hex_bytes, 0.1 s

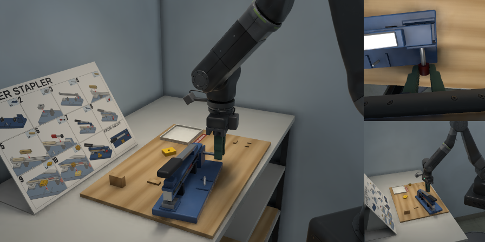R 95 436 842, 0 100 0, 33 0 95, 18. Base. Camera 1349, -1 38 93, 100 1 0

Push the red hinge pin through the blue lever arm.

8257FE7FD800800800E77800800800
